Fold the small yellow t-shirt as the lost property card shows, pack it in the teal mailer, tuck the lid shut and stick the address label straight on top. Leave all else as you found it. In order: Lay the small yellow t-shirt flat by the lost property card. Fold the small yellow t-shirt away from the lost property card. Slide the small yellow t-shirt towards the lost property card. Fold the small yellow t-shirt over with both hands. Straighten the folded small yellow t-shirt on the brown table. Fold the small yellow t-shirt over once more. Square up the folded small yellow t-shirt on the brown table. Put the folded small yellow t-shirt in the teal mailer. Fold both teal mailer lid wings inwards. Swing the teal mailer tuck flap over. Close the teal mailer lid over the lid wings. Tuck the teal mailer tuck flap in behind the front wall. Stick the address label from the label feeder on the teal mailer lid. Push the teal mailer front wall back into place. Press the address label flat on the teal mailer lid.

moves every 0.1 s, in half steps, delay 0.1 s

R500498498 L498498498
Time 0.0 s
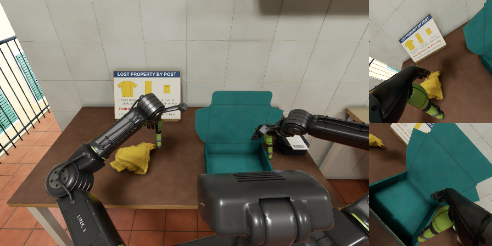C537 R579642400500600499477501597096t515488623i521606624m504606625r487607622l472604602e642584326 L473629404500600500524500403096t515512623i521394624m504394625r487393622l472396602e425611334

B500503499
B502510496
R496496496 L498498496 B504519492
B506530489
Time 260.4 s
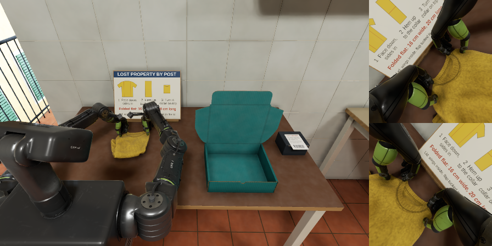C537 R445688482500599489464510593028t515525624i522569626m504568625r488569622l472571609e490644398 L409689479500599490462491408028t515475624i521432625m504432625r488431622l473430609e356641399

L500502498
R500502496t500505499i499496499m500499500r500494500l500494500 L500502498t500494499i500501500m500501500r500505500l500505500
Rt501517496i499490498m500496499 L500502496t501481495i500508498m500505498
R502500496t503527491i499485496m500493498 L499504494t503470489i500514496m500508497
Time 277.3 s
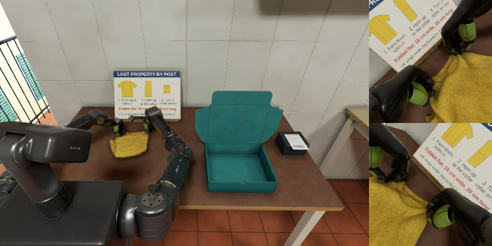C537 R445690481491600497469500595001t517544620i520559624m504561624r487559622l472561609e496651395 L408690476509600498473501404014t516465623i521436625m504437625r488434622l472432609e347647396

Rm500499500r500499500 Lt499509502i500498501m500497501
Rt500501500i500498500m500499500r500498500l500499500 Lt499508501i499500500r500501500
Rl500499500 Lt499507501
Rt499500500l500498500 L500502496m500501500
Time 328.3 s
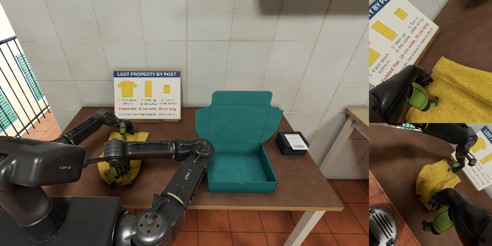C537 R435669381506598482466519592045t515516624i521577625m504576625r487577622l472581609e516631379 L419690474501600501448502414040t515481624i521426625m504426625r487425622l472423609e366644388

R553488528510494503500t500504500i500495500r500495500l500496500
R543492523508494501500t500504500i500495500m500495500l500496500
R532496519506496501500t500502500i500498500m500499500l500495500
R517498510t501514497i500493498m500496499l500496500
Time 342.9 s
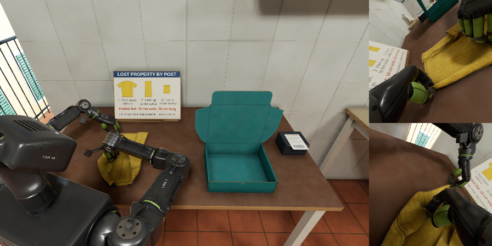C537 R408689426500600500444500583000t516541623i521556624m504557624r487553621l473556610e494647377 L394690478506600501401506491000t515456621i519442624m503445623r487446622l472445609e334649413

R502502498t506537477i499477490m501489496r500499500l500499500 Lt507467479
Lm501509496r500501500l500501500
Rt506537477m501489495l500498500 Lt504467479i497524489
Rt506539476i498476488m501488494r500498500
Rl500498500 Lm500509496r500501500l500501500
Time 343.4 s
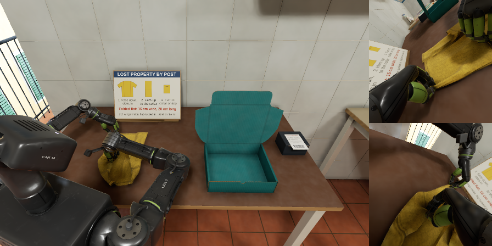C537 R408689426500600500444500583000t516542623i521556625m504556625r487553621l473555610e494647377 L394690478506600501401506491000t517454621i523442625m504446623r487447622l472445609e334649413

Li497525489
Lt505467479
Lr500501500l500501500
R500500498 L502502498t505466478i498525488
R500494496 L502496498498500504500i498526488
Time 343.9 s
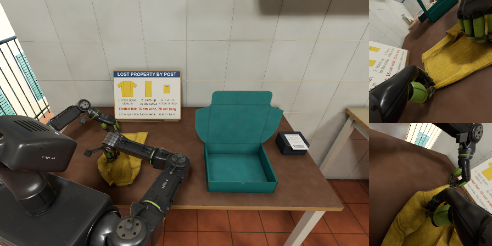C537 R408689426500600500444500583000t517542623i522556625m506556624r487551622l472552610e494647377 L394690478506600501401506491000t516454621i521442625m503448623r487449622l472447609e334649413

R502488496500502498500 L504488498499500506500m502509496
R506480495500504500500 L506480497501500508500
R508476495500508500500 L510474497501500508500t505466478r500501500l500501500
R511476495500512500500 L514472496499500510500
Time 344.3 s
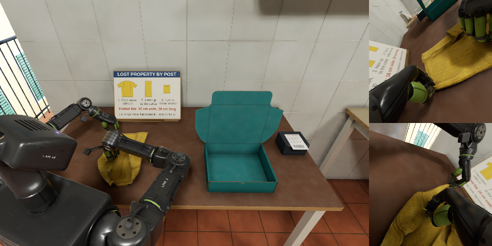C537 R409686426500600500446500584000t517542623i523556625m506556624r487551622l472552610e494646377 L395688478501600500400501491000t516454621i521442626m504448624r487449622l472447609e335648414

R513476494500516500500 L518472496497500512500
R519478494500522500500 L522474498500500514500t505465478
R525482491500524500500 L522478498500500514500
R529484491500526500500 L526480497500500514500
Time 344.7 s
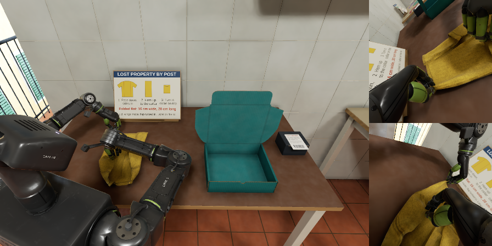C537 R412682425500600500458500591000t517542623i523556625m506556625r487551621l472552610e495644377 L398682478492600499401492491000t516454622i521442626m505447624r487450622l472448609e339644416

R529488489500526500500 L526484497500500514500
R527492489500526498500 L528488497500500514500
R527496491500524498500 L528494497500500514500i498527487
R527498491500524500500 L528496497500500514500
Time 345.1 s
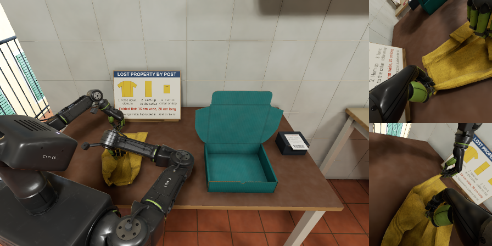C537 R418680423500600500476500597000t516542623i523556625m506556625r487551621l472552610e497643377 L403680478482598498402482491000t516454622i521441626m505447624r487450622l472448609e346640419

R527500491500524500500 L528500497499500512500
R525500491500524500500i497476488m499488494e502494500 L530502497499500512500
R523502491500524500500 L528506497499500512500
R523504491500522500500 L526506497499500510500
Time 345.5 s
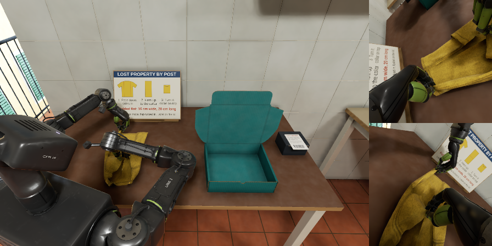C537 R424681422500600500494500600000t516542623i521556625m505556625r487551621l472552610e499643376 L409681478473596497404473491000t516454622i522442626m505447624r487450622l472448609e354638421

R519504494500518500500 L522506498501500508500
R516504496500512498500 L518506496501500506500
R509502495500508498500 L512504497500500504500
hold
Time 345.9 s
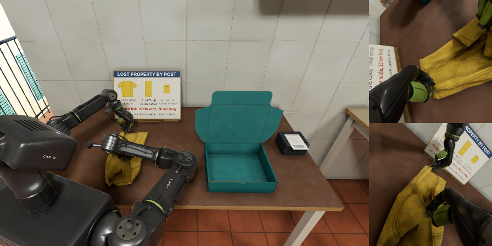C537 R427682421500600500505500600000t515543623i520556625m505556625r487551621l472552610e500643376 L413682478468595497406468491000t516454622i522442626m505447624r487450622l472448609e361638422

hold
hold
hold
R506498497500502500500 L506498497
R510498497500506500500 L508498497500500502500
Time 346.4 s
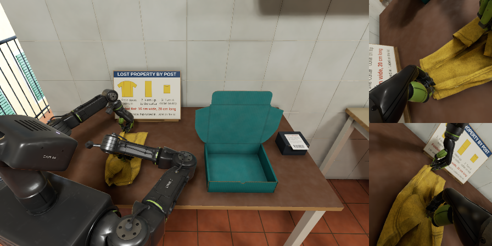C537 R427682421501600500507500600000t515543623i520556625m505556625r487551621l472552610e499643376 L413683478467594497406467491000t516454622i522442626m505447624r487450622l472448609e361637422

R514496496500508502500 L512500497
R518496496500510502500 L514502496
R520496496500512502500 L514504496500500502500
R518498496500512500500 L514504496
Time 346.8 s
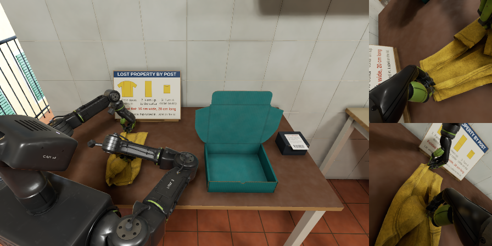C537 R431682420500600500513500599000t515543623i520556625m505556625r487551621l472552610e501644375 L415683478466594497406466491000t516454622i522442626m505447624r487450622l472448609e364637422

R518498496500510500500t507538476 L514502496
R520498496500510500500 L512504497
R520498496500512500500 L512506497
R518500496500512500500 L512506497
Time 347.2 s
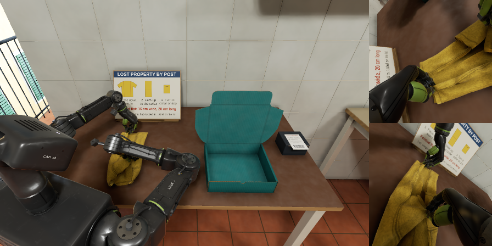C537 R434681420500600500521500598000t514543623i520556625m505556625r487551621l472552610e502644374 L418685478466594497407466491000t516454622i522442626m505447624r487450622l472448609e366638422

R514500496500508500500 L510504497
R510498497500506500500 L506502497
hold
R502498498
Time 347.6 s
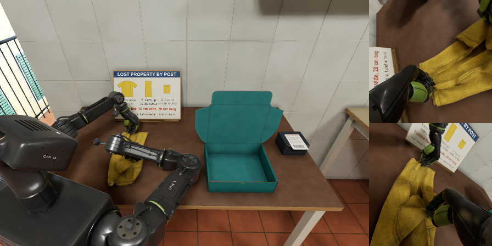C537 R437682420499600500527500596000t514543623i520556625m505556625r487551621l472552610e503645373 L420686478466594497407466491000t516454622i522442626m505447624r487450622l472448609e368638422

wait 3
R500494498
R500488498
R498484498
R498484498 L502498498
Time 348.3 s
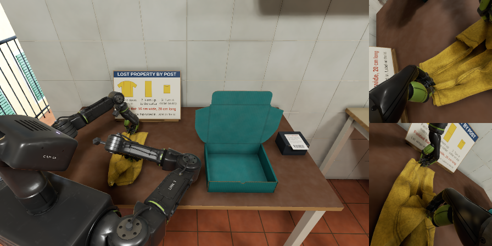C537 R437681420500600500527500596000t514543623i520556625m505556625r487551621l472552610e503644374 L420686478466594497407466491000t516454622i522442626m505447624r487450622l472448609e368638422

R498486496 L502498498500502500500
R500490496
R500494498
R502496498500500498500
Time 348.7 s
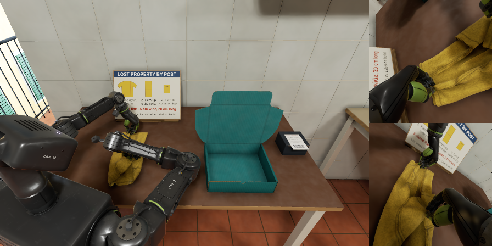C537 R436678420500600500527500596000t514543623i520556625m505556625r487551621l472552610e503643374 L420686478466594497406466492000t516454622i522442626m505447624r487450622l472448609e369638422

R506502497 L504498498
R508508497t507537477 L506498497t505466478
R508510497t505528485i500483492m500492496r500502500l500503500 L508500497t503476486i498520491m500506496r500497500l500497500
R504506496t502507497i500495498m500500499r500508500l500508500 L508500495t500496497i498508496m500498499r500492500l500495500
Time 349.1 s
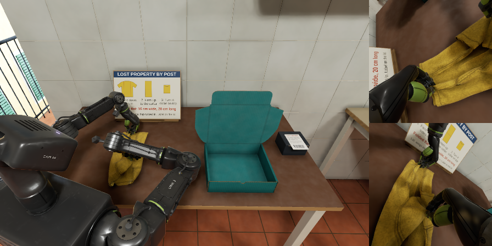C537 R437679420501600500527500596000t514543623i520556625m505556625r487551621l472552610e503643374 L420686478466594497406466492000t517454622i522442626m505447624r487450622l472448609e369638422

R502502496t501487501i500509500m500509500r500514500l500512500 L509498495t498517502i498493499m499488500r500488500l500485500
R502500498t500484501i499511500m500510500r501510500l500510500 L512498497t497520503i498491500m500487501r501491499l500489500
R502498498t500482502i500512501m500510501r500509500l501507500 L514498498t498522503i498490500m500487501r500490500
R502496498t500491501i500505501m500504501l500506500 L514498496t500509501i499495500m500495501l501495500
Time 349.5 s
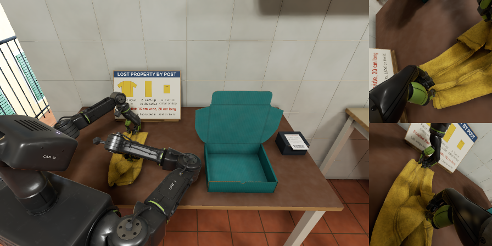C537 R438680420501600500527500596013t515534623i521562625m504563625r487562621l472563610e503644374 L422687478466594497406466492013t515465623i521438625m504437624r488440621l472436610e371638422

R500494498t500498500 L514496496t500501500i500499500m500499500
R500492498t500502500i500499500 L510496497m500502500
R500490498m500499500 L510494497t500498500
R500490498e500488502 L510492497i500501500
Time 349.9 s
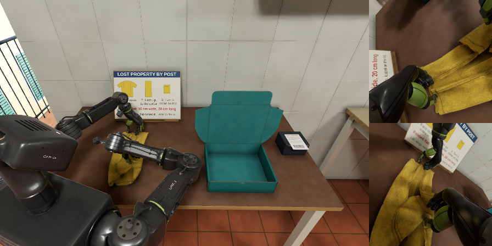C537 R438680420501600500527500596026t515526624i521567626m504567626r487567621l472569610e503644374 L425687478466594497406466492026t515474624i521433625m504433625r487433622l473432610e374638421

R500488498i500499500e504482502 L508490497
R502488498e504478502 L504490498
R502490498e502476502 L502490496
R500492498e506484499 L502492496
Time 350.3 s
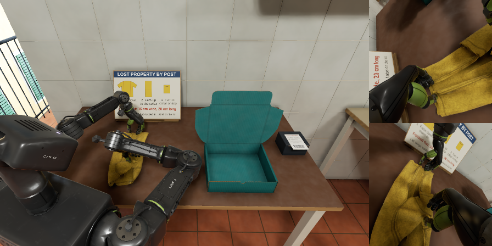C537 R438678420500600500527500596024t515527624i521567626m504566626r487567621l472569610e504640374 L426686478466594497406466492024t515473624i521434625m504434625r487433622l473431610e375637421

Re504492500 L502494498
hold
hold
R502496498
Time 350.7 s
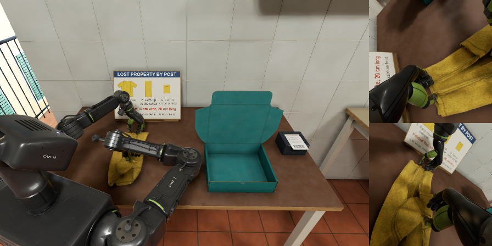C537 R437677420500600500527500596024t515527624i521566626m504566625r487567621l472569610e504638374 L427685478466594497406466492024t515473624i521434625m504434625r487433622l473431610e376636421

L500496496
R508494497502494500500 L495492494502496498500
R514490498502488500500 L491486493502494496500
R522486500502482502500 L487480491501492494500
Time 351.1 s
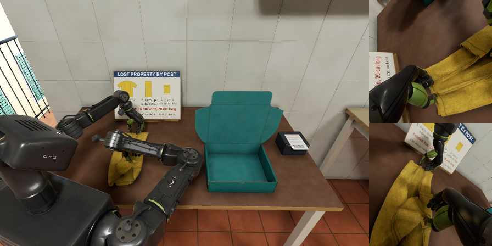C537 R438677420501600500527500596024t515527624i521566626m504566625r487567621l472569610e505638374 L427684478466594497406466492024t515473624i521434625m504434625r487433622l473431610e374636421

R526484501502476502500 L485476490501490492500e456498501
R530482501504472500500 L483474490503486490500e448496502
R530480501504470500500 L481472488503486490500e448498500
R532482500502470500500 L481474488501486490500e453506495
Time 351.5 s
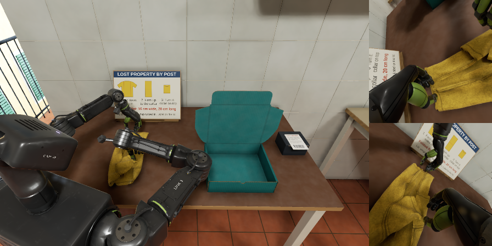C537 R443674420500600502509498600024t515527624i521566626m504566625r487567621l472569610e513636369 L423680476472596496406472483024t515473624i521434625m504434625r487433622l473431610e364636422

R532480502504472502500 L481472488501486490500
R532482500504472502500 L481472490501486490500
R532482500502472500500 L481472490503486490500
R530484501502474500500 L481474490503488492500
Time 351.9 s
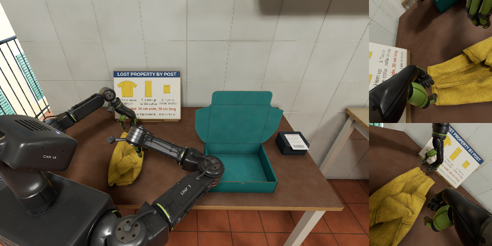C537 R450670421499600504487496599024t515527624i521566626m504566625r487567621l472569610e522636362 L419674474480598495406480473024t515473624i521434625m504434625r487433622l473431610e354637421

R526484501502476500500 L483478490501490494500
R520488500502482502500 L489482491499492494500
R514490500502488502500 L493486495500494496500
R508494499502494500500 L496492496
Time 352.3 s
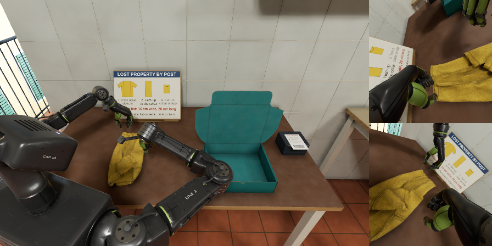C537 R455667422498600505470495595024t515527624i521566626m504566625r487567621l472569610e528635356 L416670472486599495407485465024t515473624i521434625m504434625r487433622l473431610e347637420

hold
hold
L500498498
R500500500i500501500 L500498498502500498500m500499500
R495500513500496500500 L500498500502496498500
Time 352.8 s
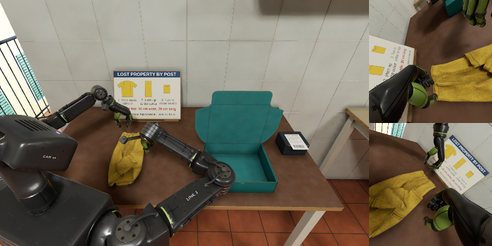C537 R456667422498600506468494594024t515527624i521566626m504566625r487567621l472569610e529635355 L416669472487599495408486464024t515473624i521434625m504434625r487433622l473431610e346637419

R491502529498492500500t500499500m500501500r500501500l500501500 L498500502502492498500t500501500i500499500r500499500l500499500
R485502550500490500500i500501500e473498529 L496502504502486498500
R481504565500486500500t500498500i500501500m500502500r500502500l500502500e466494536 L494502505502482496500t500502500i500498500m500499500r500498500l500498500
R480504571500484500500i500501500 L494502505502482496500
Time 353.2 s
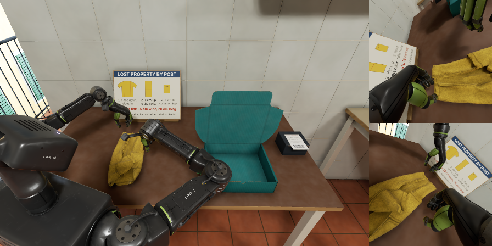C537 R455667427498600505464495593025t515527624i521567626m504567626r487567621l472569610e525635359 L416670473489599496409488460025t515473624i521433625m504433625r487433622l473431610e345638419

R480504571500484500500t500498500i500502500m500502500r500502500 L496502504502482496500t500502500i500498500m500498500r500498500l500498500
R480502571502486500500 L496500504504482496500
R480504571502486500500t500498500i500502500m500502500l500502500 L496502504504480496500t500502500i500498500m500498500r500498500l500498500
R480506571502484500500r500501500 L496502504504480496500i500499500r500499500
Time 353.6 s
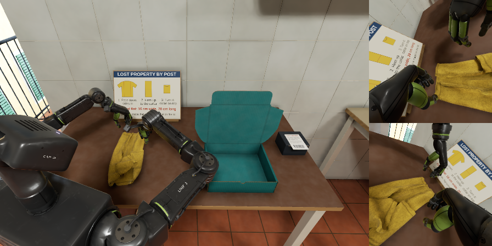C537 R450669444498600504452496588029t515525624i521569626m504569626r487570621l472571610e516635367 L415671475493600496416492446029t515475624i521431625m504431625r487431622l473429610e342639418

R480504569502486502500 L496502504502482496500i500499500r500499500
R486502552500490502500 L496500504502486498500
R492500533500492500500 L498498502502490498500
R498500514502496500500 L502498498
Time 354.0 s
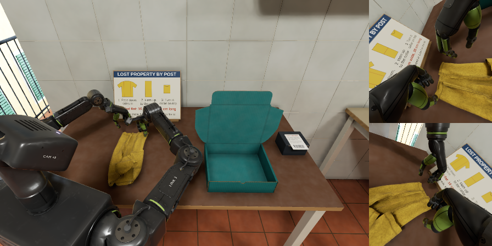C537 R445670459497600503444496582032t515524624i521570626m504570626r487571621l472573610e503635375 L414672476496600497424495436032t514476624i521430625m504430625r487429622l473428610e340640417

hold
R502498498
hold
hold
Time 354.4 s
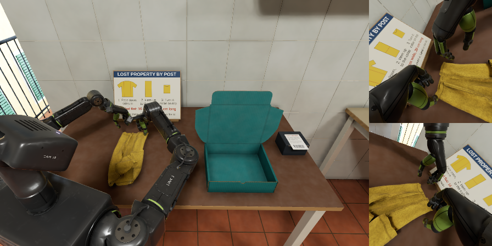C537 R445670461497600504442495581032t515524624i521570626m504570626r487571621l472573610e500635376 L414672476497600497425496434032t514476624i521430625m504430625r487429622l473428610e340640417

R504498498 L504498498 B500500501
R506498497500502500500 L508498499500502500500 B500499503
R511498495 L512496499 B500498506
R515496494500504500500 L516496498500504502500 B500498508
R517496494500504500500 L520496500500504502500 B500497510
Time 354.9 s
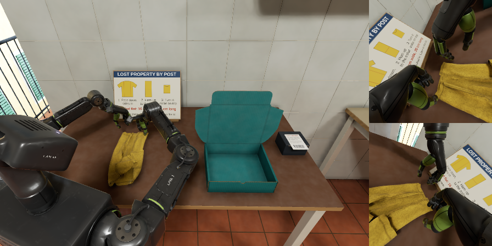C537 R445670461497600504442495581032t515524624i521570626m504570626r487571621l472573610e501636377 L414672477497600497425496434032t514476624i521430625m504430625r487429622l473428610e340640417

R519498494500504500500 L522496500500506500500 B500497513
R523498493500506500500 L526496501502506500500e519492506 B500496515
R525498493500508500500 L530496501502506500500 B499496516
R527496493502508500500 L534498500500506500500 B499495518
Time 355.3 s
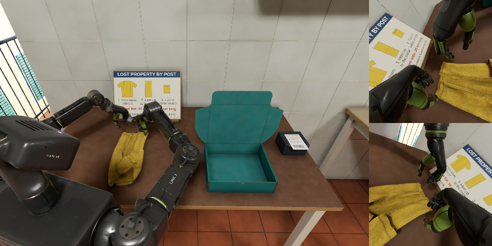C537 R445670461497600504442495581032t515524624i521570626m504570626r487571621l472573610e503636378 L414672477496600497425495434032t514476624i521430625m504430625r487429622l473428610e342639415

R533498492500508500500 L536498500500508500500 B500494520
R533498492500508500500 L538496500500508500500 B500494521
R538498494500508500500 L540498502500508500500 B500494522
R535498492500508500500e527492487 L540498502502510500500 B500494523
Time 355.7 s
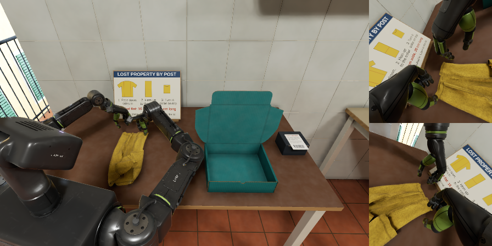C537 R445670461497600504443495582032t515524624i521570626m504570626r487571621l472573610e506636380 L414672476496600497425495434032t514476624i521430625m504430625r487429622l473428610e345639412

R535496490500510500500e527494487 L540496502502510500500 B500494524
R537496490500510500500 L542496501500510500500 B499494524
R537498492500510500500 L544496501500510500500 B499493524
R537498492500510500500 L544498501500508500500 B500493523
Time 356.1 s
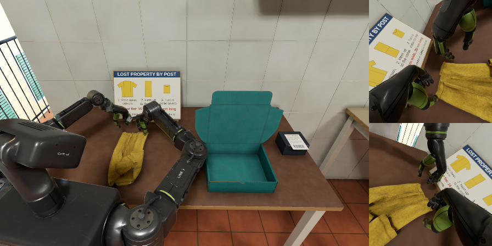C537 R445670461497600504442495582032t515524624i521570626m504570626r487571621l472573610e510635383 L414672477496600497425495434032t514476624i521430625m504430625r487429622l473428610e348638408

R537498492500508500500 L542498501502508500500 B500494523
R538498494500508500500 L540498502502510500500 B500494523
R533498492500508500500 L536496502500508500500 B499494522
R531496492500508500500 L536496502500508500500 B500494521
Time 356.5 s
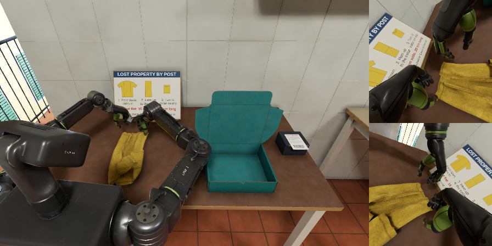C537 R445671461497600504442495581032t515524624i521570626m504570626r487571621l472573610e513636385 L414672477496600497425495434032t514476624i521430625m504430625r487429622l473428610e352638405

R529498493500508500500 L536498500500508500500 B500495520
R528498495500508500500 L532498500502508500500 B500495518
R523498493500506500500 L528498501502506500500 B499496516
R521496494500506500500 L524496499500504500500 B500496515
